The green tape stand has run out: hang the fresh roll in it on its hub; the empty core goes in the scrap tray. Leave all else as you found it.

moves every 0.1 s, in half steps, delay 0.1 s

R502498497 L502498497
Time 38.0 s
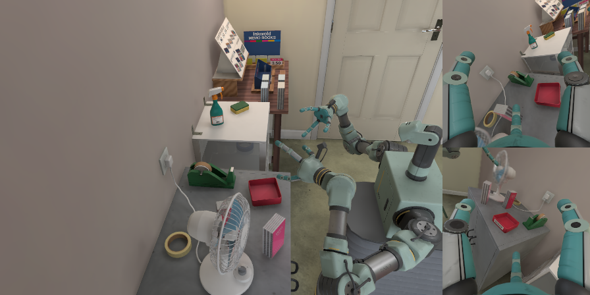C539 R594719557426507433434512574142t500418647i571541647m429541647e666778589 L551687466448514584585502553142t500582647i571459647m429459647e572718360

R502494497 L502494497
R501486498e500488500 L502486497e499492502
R501474498e500476500 L502474497e499480502
R501462498e498464499 L502462497e499466502
R502452497e497454500 L504454498e500458500
R502440497e497446505 L502442497e499448502
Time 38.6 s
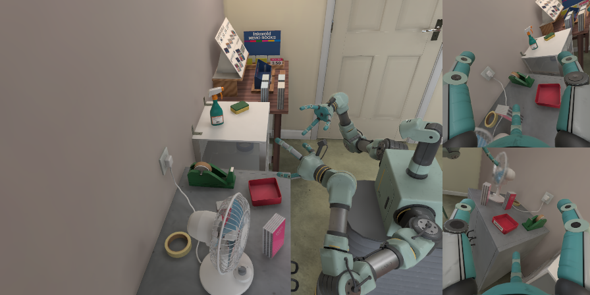C539 R594715557426507433434512574142t500418647i571541647m429541647e666774589 L551683466448514584585502553142t500582647i571459647m429459647e572715360

R502436497e497440505 L501438498e499446504
R504442498e498446503 L501442498e499448502
R504448498e499450502 L501448498e499454502
R501454498e498456499 L502454497e500458500
R501450498e498454499 L502452497e499458502
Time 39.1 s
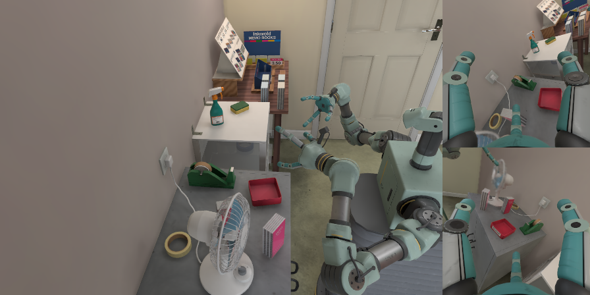C539 R594702557426507433434512574142t500418647i571541647m429541647e666762590 L551671466448514584585502553142t500582647i571459647m429459647e572703360

R501448498e498450499 L502448497e499454502
R502450497e501452498 L502448497e499454502
R502450497e500452500 L502448497e500454500
R502452497e498454499 L504452498e500456500
R502448497e497452500 L502450497e500454500
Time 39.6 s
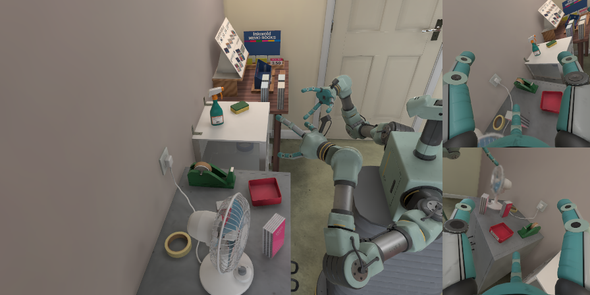C539 R594692557426507433434512574142t500418647i571541647m429541647e666751590 L551660466448514584585502553142t500582647i571459647m429459647e572692360

R502450497e498452499 L502452497e499456502
R502448497e500450500 L502448497e499454502
R502448497e500450500 L502450497e499454502
R502448497e498450499 L504448498e499452502
R502448497e498450499 L502448497e500452500
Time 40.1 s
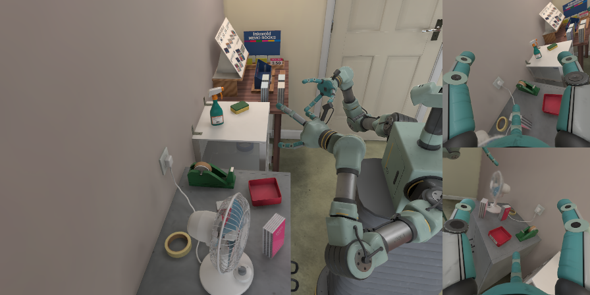C539 R594680557426507433434512574142t500418647i571541647m429541647e666740590 L551649466448514584585502553142t500582647i571459647m429459647e572681360

R502446497e498450499 L502446497e499452502
R504448498e498450499 L502448497e500454500
R504454498e501456496 L502456497e498458499
R502466497e502466494 L502468497e500468497
R502480497e502480494 L502480497
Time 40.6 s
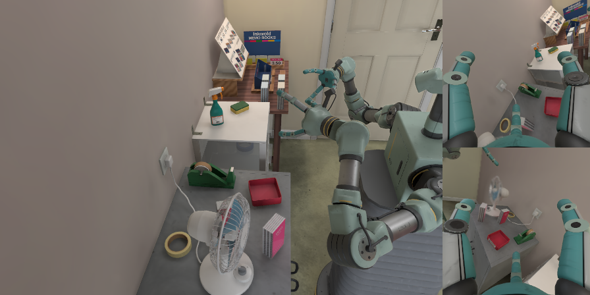C539 R594669557426507433434512574142t500418647i571541647m429541647e666729590 L551638466448514584585502553142t500582647i571459647m429459647e572669360

hold
hold
hold
hold
hold
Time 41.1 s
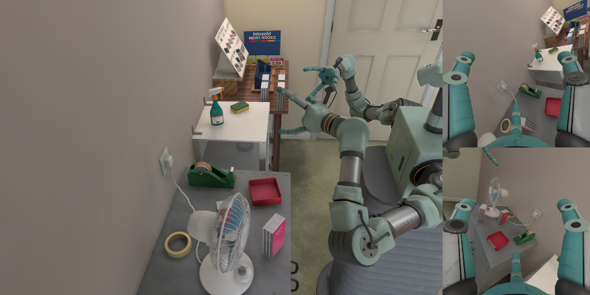C539 R594667557426507433434512574142t500418647i571541647m429541647e667726589 L551636466448514584585502553142t500582647i571459647m429459647e572667360

B500500501
B501497507
B502492518
B503486533
B504481546
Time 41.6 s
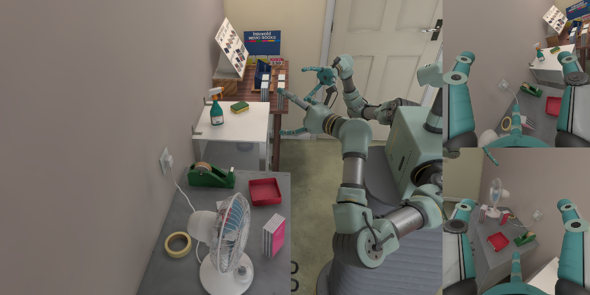C539 R591667556428507431431512572142t500418647i571541647m429541647e664726590 L551636463445514582583502555142t500582647i571459647m429459647e574667359

R501498506 B506476557
B507472566
B508469574
B509468579
B509467581
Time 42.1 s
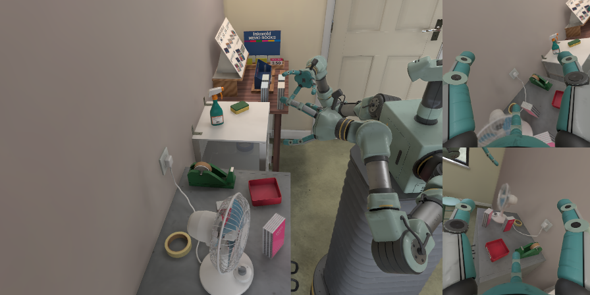C539 R569667550446507416417512555142t500418647i571541647m429541647e635726599 L551636451428514568569502573142t500582647i571459647m429459647e595667354

B509467580
B508469576
B508471570
B507475562
B505479551
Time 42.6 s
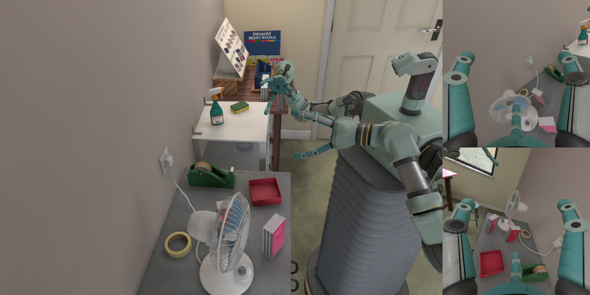C539 R545667536470507405406512531142t500418647i571541647m429541647e595726600 L554636436412514546547502588142t500582647i571459647m429459647e623667353

B504484539
B502489526
B501495512
hold
hold
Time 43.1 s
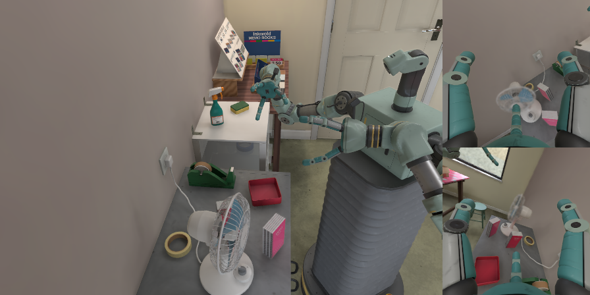C539 R537667528480507402403512521142t500418647i571541647m429541647e577726597 L557636430408514537538502593142t500582647i571459647m429459647e637667356

hold
hold
hold
hold
hold
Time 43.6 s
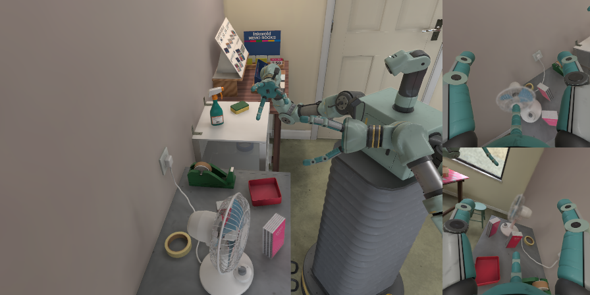C539 R538667528480507402403512521142t500418647i571541647m429541647e578726597 L557636430408514537538502593142t500582647i571459647m429459647e636667356

hold
hold
Rt500487493i498499499m502499499
Rt500483491i485492505m515492505
Rt500486492i485491505m515491505 L503498500
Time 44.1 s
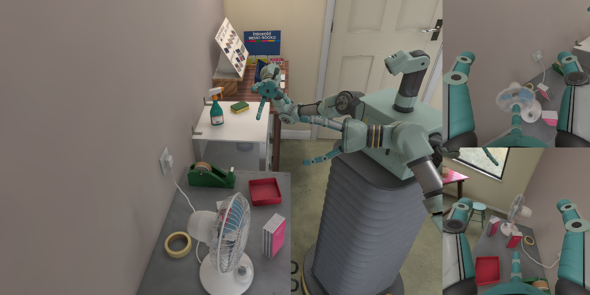C539 R538667528480507402403512521142t500415645i570540647m430540647e578726597 L557636430408514537538502593142t500582647i571459647m429459647e636667356

Ri485491504m515491504
Ri485491503m515491503
Ri485491502m515491502
Ri485491501m515491501
Ri485491500m515491500
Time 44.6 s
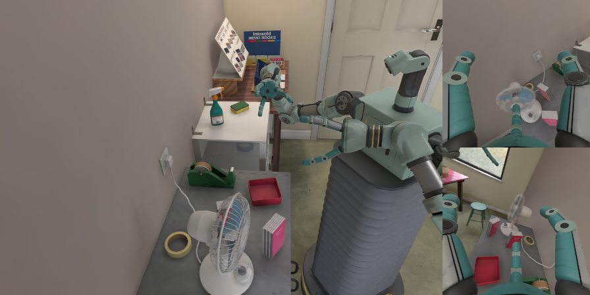C539 R538667528480507402403512521119t500401637i545526653m455526653e578726597 L557636430408514537538502593142t500582647i571459647m429459647e636667356

Ri485491499m515491499
Rt500499500i485491498m515491498
Ri485492497m515492497
Rt500498500i486492497m514492497
Rt500497498i488493497m512493497
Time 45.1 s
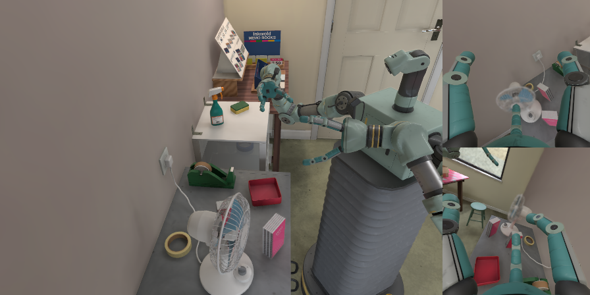C539 R538667528480507402403512521085t500400637i523513651m477513651e578726597 L557636430408514537538502593142t500582647i571459647m429459647e636667356

Rt500497498i489494497m511494497
Ri491495497m509495497
R506496499t500498499
R507494497
hold
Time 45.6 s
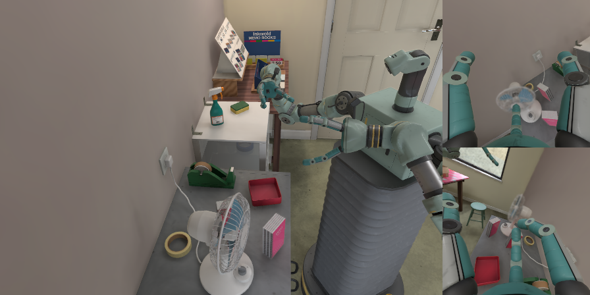C539 R538667528480507402403512521067t500396635i509505647m491505647e578726597 L557636430408514537538502593142t500582647i571459647m429459647e636667356

Rt500501501
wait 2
R484518501507500500500t500501500 L499508504501504498500t500493500i494503500m506503500
R465540504515502503500 L496520512503508500500t500488500i489506500m511506500
R441564507525504503500t500499499 L492536519506514499500t500489500i490506500m510506500
R429576506531506505500t500498499 L490546525506518499500t500491500i491506500m509506500
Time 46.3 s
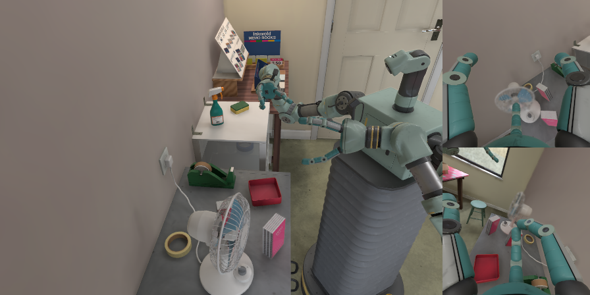C539 R535670528480511403403511522065t500398636i509505647m491505647e578725598 L556637431409514539540501592134t500575647i565462647m435462647e635668356

R420582505537506504500t500498499 L485556528507524497500t500494500i490506500m509506500
R417584502538506505500 L484562533507526497500t500495500i490506500m510506500
R416584504541506505500t500501501e483448517 L484566533510526497500t500495500i490505500m510505500
R416584504543508506500e476448510 L484566533508526496500t500493500i490505500m510505500
R419578504544508507500e469446502 L484566533508526496500t500492500i490506500m510505500
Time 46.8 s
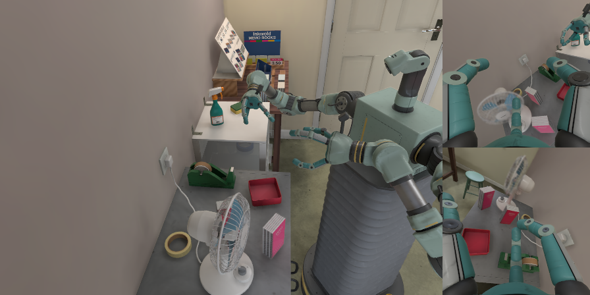C539 R517690530475536410404501527067t500396635i509505647m491505647e578717604 L553650438417513555555496584103t500564647i550471647m450471647e632682357

R420574502544508507500t500501500e463448496 L483566534508528496500t500492500i490506500m510506500
R424568503544508507500e457454484 L483566534510528497500t500492500i490506500m510506500
R426562504543508506500 L484566533510526497500t500491500i490506500m510506500
R430554502543508506500t500498499 L483566534510526497500t500491500i489506500m511506500
R434548500543508506500 L484566536508526496500t500489500i489506500m511506500
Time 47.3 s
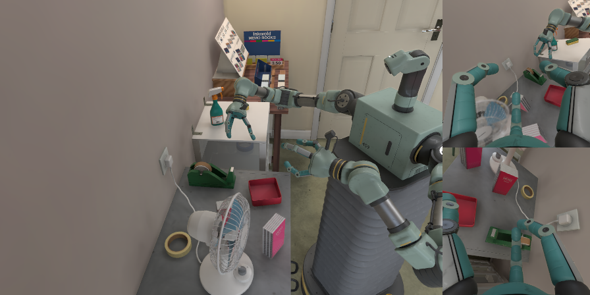C539 R498708532469562428406487530065t500397635i509505647m491505647e571706603 L548666446431512572571488570072t500551647i535480647m464479647e629696360

R440542499545508505500t500499500 L483566534508526496500t500488500i489506500m511507500
R444534499545508505500t500502501 L483564534507526497500t500488500i489507500m511507500
R450524498544506507500 L483566534508528499500t500487500i495503500m507504500
R453518496544506507500e453466452 L484566536508528499500t500487499i494503499m506503499
R455512497543506506500t500499499e453460449 L484566536510526497500t500487499i496502499
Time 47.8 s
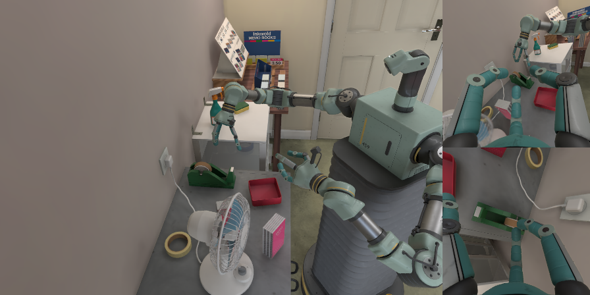C539 R483718533463581455408474528065t500397636i509505647m491505647e559699593 L544681455448508585583482553037t500533647i520488647m480488647e624709367

R457508499544508507500t500498499e454456447 L484566536508526496500t500497499i493504498m506504498
R457508499543508506500e457450447 L483566534508526496500t500492496i485509493m515509493
R455510497544508507500e457452440 L483566534507526497500t500499500i499501500m501501500
R446518501543506506500t500501501e457452433 L484562533507524497500t500493498i495503497m505503497
R438526500541506505500e456462420 L486554530507522497500t500502502i507496503m493496503
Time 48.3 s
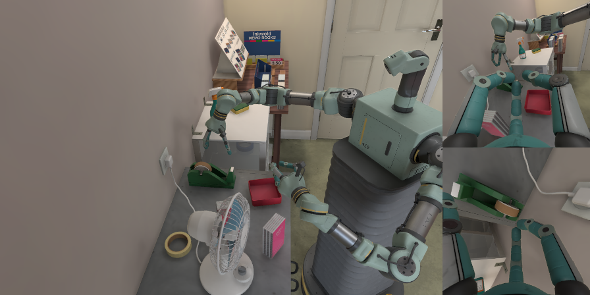C539 R471722534458590487411461522067t500395634i509505647m491505647e550689583 L540697463467503594592477533011t500520644i509495643m491495643e618722379

R438532505531504505500e463470427 L490544525506518499500t500501501i501499501m499499501
R447532506519504504500t500501500e473482439 L492534519503514500500t500497499i495503498m505503498
R468522507e482494460 L497518510t500500501i502499501m499499501
R489508502503500502500e489500475 L501506506500504500500t500500501i505497502m495497502
Rt500498499e495504487
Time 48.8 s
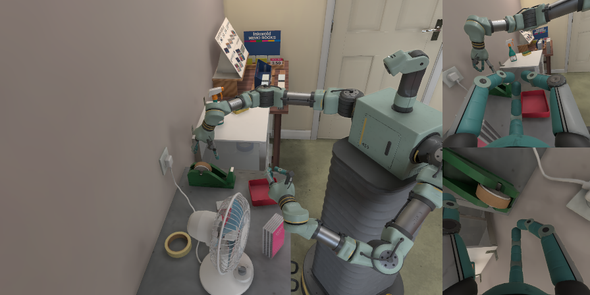C539 R458729536456589508412455516065t500397635i509505647m491505647e543683570 L537707469480500598595474519010t500518645i510494644m490494644e613726388

hold
R504496498500500500500t500499500
Rt500502501
L504498498
R503500500t500501500
